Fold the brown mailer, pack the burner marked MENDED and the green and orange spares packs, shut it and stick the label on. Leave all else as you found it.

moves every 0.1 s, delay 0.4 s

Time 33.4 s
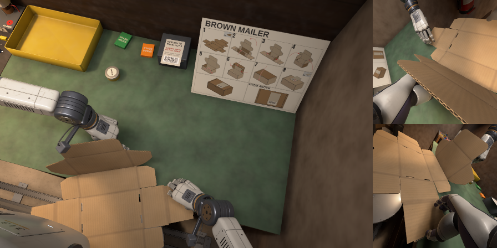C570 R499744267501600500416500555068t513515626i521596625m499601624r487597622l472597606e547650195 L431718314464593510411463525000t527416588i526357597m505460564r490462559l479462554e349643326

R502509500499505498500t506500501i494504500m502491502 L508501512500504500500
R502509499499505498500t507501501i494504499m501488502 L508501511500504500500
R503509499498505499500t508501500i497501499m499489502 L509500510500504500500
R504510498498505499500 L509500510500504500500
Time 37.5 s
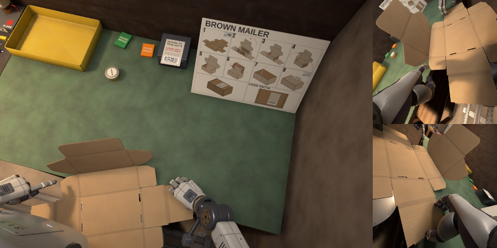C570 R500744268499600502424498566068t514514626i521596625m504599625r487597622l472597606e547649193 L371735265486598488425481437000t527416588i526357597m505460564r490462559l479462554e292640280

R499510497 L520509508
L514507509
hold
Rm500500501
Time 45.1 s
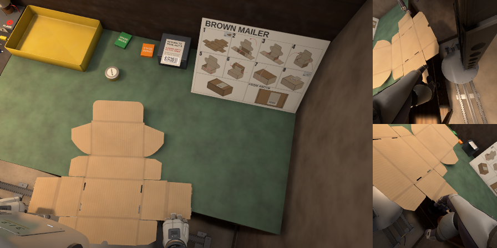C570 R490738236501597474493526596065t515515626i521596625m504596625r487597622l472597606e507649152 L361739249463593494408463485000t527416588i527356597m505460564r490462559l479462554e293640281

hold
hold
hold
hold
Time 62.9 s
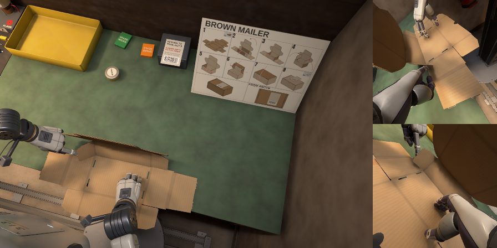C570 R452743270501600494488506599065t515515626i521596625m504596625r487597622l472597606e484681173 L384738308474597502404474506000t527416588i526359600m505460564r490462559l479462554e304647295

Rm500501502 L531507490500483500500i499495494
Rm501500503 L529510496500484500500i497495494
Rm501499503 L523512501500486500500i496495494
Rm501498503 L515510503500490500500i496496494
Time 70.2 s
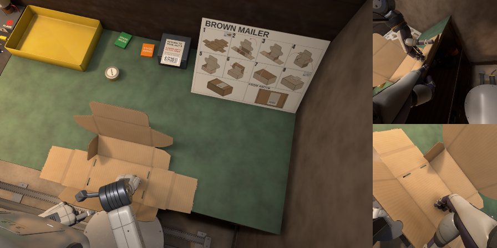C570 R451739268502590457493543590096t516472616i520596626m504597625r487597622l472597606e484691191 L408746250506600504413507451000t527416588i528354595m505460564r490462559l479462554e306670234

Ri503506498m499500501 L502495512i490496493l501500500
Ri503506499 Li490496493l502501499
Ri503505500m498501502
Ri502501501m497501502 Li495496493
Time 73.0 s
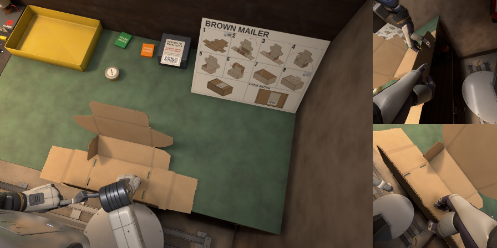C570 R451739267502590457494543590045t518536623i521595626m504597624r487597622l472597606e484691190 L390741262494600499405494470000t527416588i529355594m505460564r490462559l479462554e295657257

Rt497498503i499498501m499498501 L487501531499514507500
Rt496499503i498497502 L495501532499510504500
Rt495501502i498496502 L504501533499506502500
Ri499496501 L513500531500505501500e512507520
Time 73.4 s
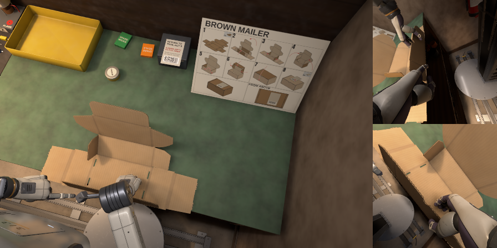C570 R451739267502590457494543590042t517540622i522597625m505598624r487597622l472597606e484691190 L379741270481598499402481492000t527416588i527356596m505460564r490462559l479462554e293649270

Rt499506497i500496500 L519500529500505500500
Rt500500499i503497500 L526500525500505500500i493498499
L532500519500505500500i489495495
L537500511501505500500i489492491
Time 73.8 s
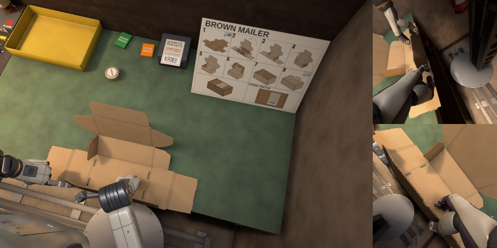C570 R451739267502590457494543590044t514537625i520596626m504596625r487597622l472597606e484691190 L376742283474597502404474507000t527416588i528357597m505460564r490462559l479462554e295648278

Rt501500500i503498500 L538500501501505500500i489492489
Rt503503499i504498501 L537499491500505499500i491495493
Rt504505498i505497501 L531499483500505499500i497496494
Ri505497501 L520500479500504500500i508497495
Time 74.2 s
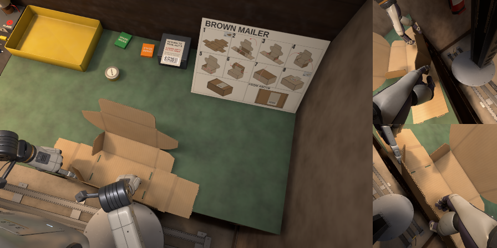C570 R451739267503590457494543590045t514537624i518597625m504596625r487597622l472597606e484691190 L385742293474597504405474517000t527416588i529361602m505460564r490462559l479462554e302654286

Rt501504498i505497501 L511500480500503500500i512498496
Rt499504497 L504500487i512499499
Rt497506497i502499501m500501500 L500500498500500499500i512502503
L492500514500498500500i511505507
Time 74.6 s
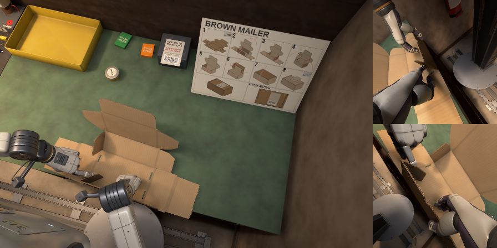C570 R452739267503590457494543590043t517538624i521596625m504596625r487597622l472597606e484691190 L399741291475597507407474525000t527416588i516356595m505460564r490462559l479462554e312663290

L483500525500496500500i510505506
L473500524500494500500i501506507
L467501514500493500500i492503504
L464501503500492500500i491498499
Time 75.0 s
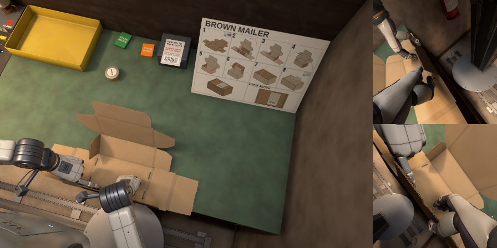C570 R452739267503590457494543590042t517537623i524593626m504595625r487597622l472597606e484691190 L402741286475597507407474526000t527416588i528354593m505460564r490462559l479462554e314665289

L467500496500493500500i494496496
L480500496i498497496
L493500499i499497496
Li500496495
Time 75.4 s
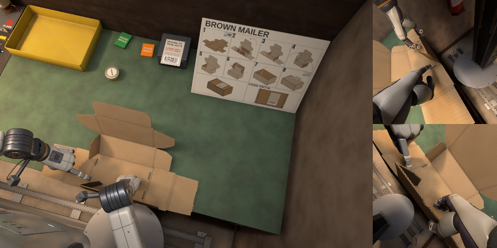C570 R451739267503590457494543590042t516537623i523593626m504595625r487597622l472597606e484691190 L391741294474597505405474519000t527416588i533361602m505460564r490462559l479462554e306658288

hold
hold
Li500499499
L500501500
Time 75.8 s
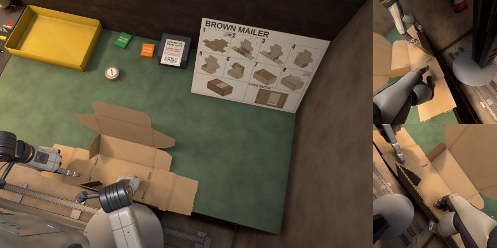C570 R451739267503590457494543590042t516538623i523593626m504596625r487597622l472597606e484691190 L382741293474597504404474513000t527416588i527359600m505460564r490462559l479462554e300652284

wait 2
Rt499499501i498503499 L500500500
Rt500493500i496506498
Rt499490499i494508497m501501501
Rt500490498i493510497
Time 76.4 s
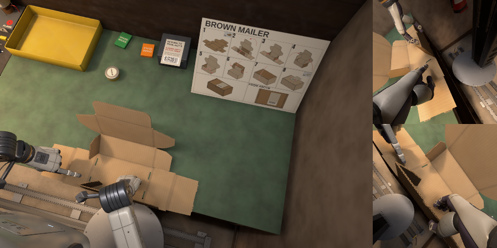C570 R451739267502590457494543590042t516538623i523593626m504596625r487597622l472597606e484691190 L382741292474597504404474513000t527416588i527355595m505460564r490462559l479462554e300652284

Rt500494497i494511496m502503501
Rt500501498i496512497m503504501
Rt499504499i500509498m503505501
hold
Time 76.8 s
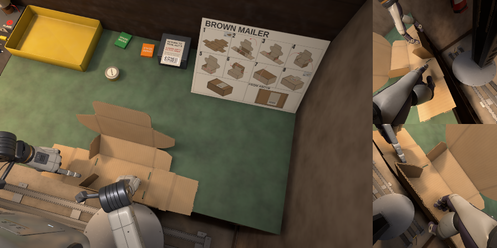C570 R451739267502590456494544590048t516531623i521594625m503595625r487597622l472597606e484691190 L382741292474597504404474513000t527416588i527355595m505460564r490462559l479462554e300652284

hold
hold
L494498505495493500500
L486495508490487500500
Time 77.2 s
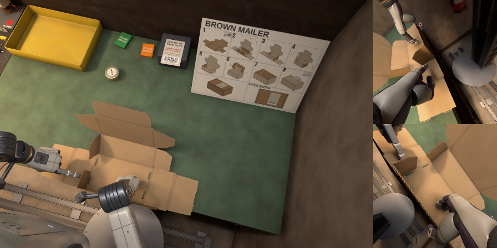C570 R451739267503590456493544590054t516527620i518597624m504595625r487597622l472597606e484691190 L382741292474597504404474513000t527416588i527355595m505460564r490462559l479462554e300652284

L482494510487485500500
L483494510487485500500
L487495509488485499500
L491496508488485498500
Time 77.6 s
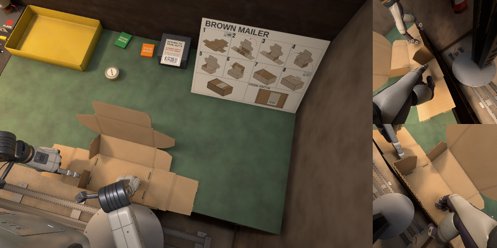C570 R451739267503590456494544590052t515529621i519597624m505595625r487597622l472597606e484691190 L381741292474597500404474510000t527416588i527355595m505460564r490462559l479462554e299651284

L500497509488486495500
L509498509489487492500
L514499509489487490500
L515500508489487490500
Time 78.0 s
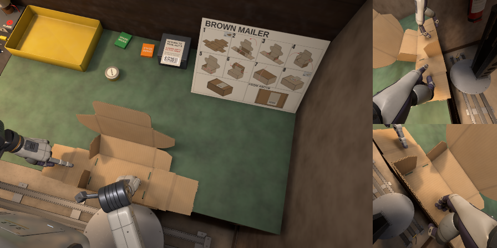C570 R451739267503590456494544590052t515529621i519597624m505595625r487597622l472597606e484691190 L374738295478595477403476493000t527416588i527355595m505460564r490462559l479462554e296645284

L515500508489486490500
L514500507489486490500
L514500508490487490500
L514500508490487490500
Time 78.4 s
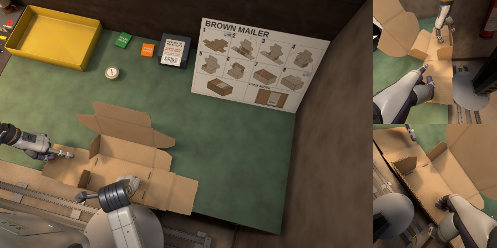C570 R451739267503590456494544590052t515529621i519597624m505595625r487597622l472597606e484691190 L377737298494591459404483478000t527416588i527355595m505460564r490462559l479462554e296645284

L514500507489487490500
L514501507489486490500
L515501507489487489500
L514501507489487490500
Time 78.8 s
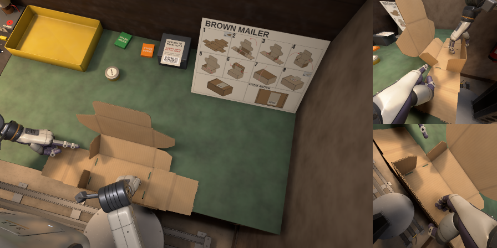C570 R451739267503590456494544590052t515529621i519597624m505595625r487597622l472597606e484691190 L384737300517583446408493461000t527416588i527355595m505460564r490462559l479462554e298649283

L514501506490487490500
L514501506490486490500
L514501506489486490500
L515501506489487490500
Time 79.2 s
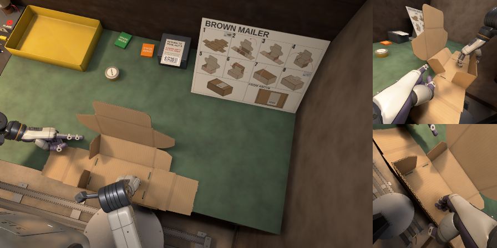C570 R451739267503590456494544590052t515529621i519597624m505595625r487597622l472597606e484691190 L391736303540569440417499444000t527416588i527355595m505460564r490462559l479462554e300656279

L515501506490487490500e513524478
L515501506490487490500e515527471
L515501505489487490500e518527470
L514501505490487491500e518524472
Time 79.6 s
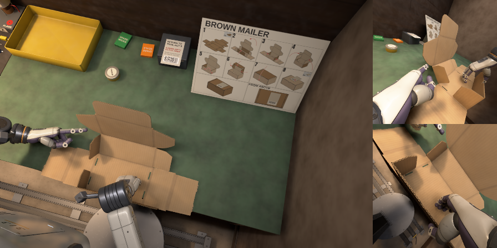C570 R451739267503590456494544590052t515529621i519597624m505595625r487597622l472597606e484691190 L397736305561552440430501429000t527416588i527355595m505460564r490462559l479462554e303663274

L509501503494492494500e512514482
Le505505493
hold
hold
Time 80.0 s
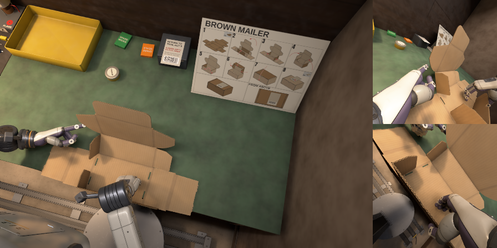C570 R451739267503590456494544590052t515529621i519597624m505596625r487597622l472597606e484691190 L404735308578533447445498417000t527416588i527355595m505460564r490462559l479462554e310674264

Lt500500499
Lt499506509i499502502m500500505r500500501
Lt495534533i497506506m500492527r499501515l501502504
Lt491582537i495512509m500462548r498481546l500498529
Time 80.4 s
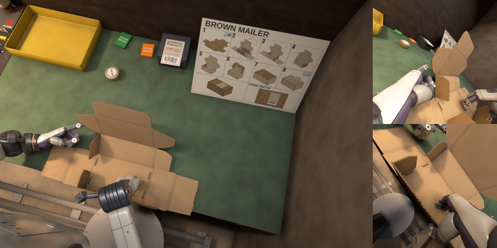C570 R451739267503590456494544590052t515529621i519597624m505595625r487597622l472597606e484691190 L406735309584526451451497413000t527416588i527355595m505460564r490462559l479462554e313677259

Lt493602515i495510508m499426542r495436553l495465550
Lt495584492i497508506m499418517r497415532l489422533
Lt497549480i499505503m499445496r499424500l491415500
Lt497521486m500477492r501461488l497448483
Lt499507494m500493496l501484487
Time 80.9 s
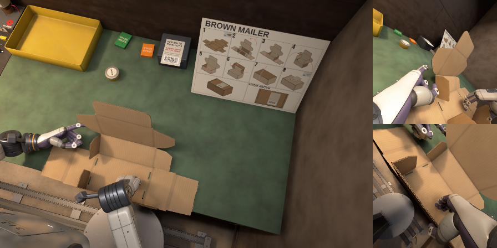C570 R451739267503590456494544590052t515529620i519597624m505595625r487597622l472597606e484691190 L406735309584526451450497413026t523448619i524361601m505452592r490463577l481465563e313677259

Lt500503498l500494493
Lt501501499r500499499
hold
L503501501t499500499
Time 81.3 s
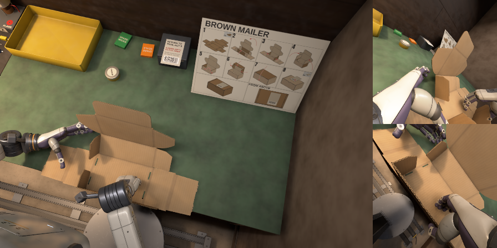C570 R451739267503590456494544590052t515529620i519597624m505595625r487597622l472597606e484691190 L406735309584526451450497413096t516534609i521370607m504373610r487373607l469381590e313677259

L514502502500503497500
L526504501500506495500
L530504499499505496500
L526502495
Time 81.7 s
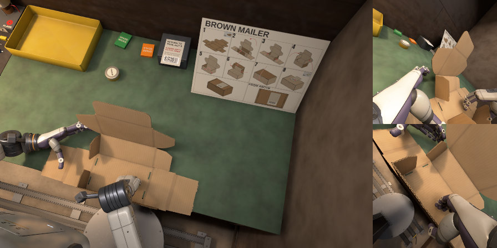C570 R451739267503590456494544590052t515529620i519597624m505595625r487597622l472597606e484691190 L406735309584526451450497413096t517537607i521371607m504370608r487369604l469375584e313677259

L515500487500499501500t500500499
L504499480500496504500
L498498476499493505500
L497497476499492504500e482491477
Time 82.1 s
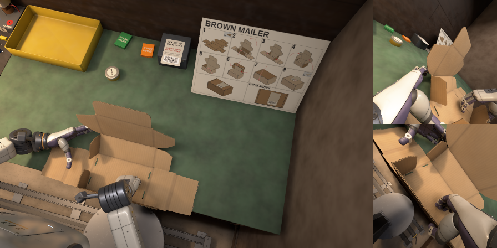C570 R451739267503590456494544590052t515529620i519597624m505595625r487597622l472597606e484691190 L415736309582521447445499416096t515536607i521371607m504370608r487369604l469375583e320682262

L497497478500494502500e488493477
L497497480501496499500e495497475
L497498481501497496500e503502471
L497498482501498494500e508505469
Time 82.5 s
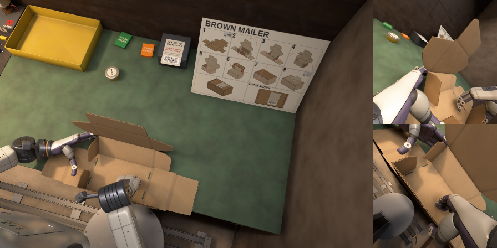C570 R451739267503590456494544590052t515529620i519597624m505595625r487597622l472597606e484691190 L418735301584524451450497413096t515536606i521370607m504370608r487369604l469375583e317681256

L499499487499495492500i499501501e514507467
L501501493497490491500e521509463
L503501496497487490500e528510460
L503501497497487490500i500503502e531509461
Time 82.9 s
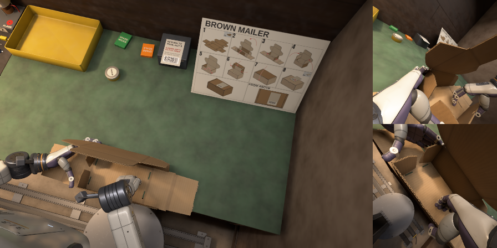C570 R451739267503590456494544590052t515529620i519596624m505595625r487597622l472597606e484691190 L417734293587524457456498410096t516536606i522369606m504370608r487369604l469375583e315680245

L505503498497491493500
L506504498498495497500e519505485
L504505500i499503502
L502507500
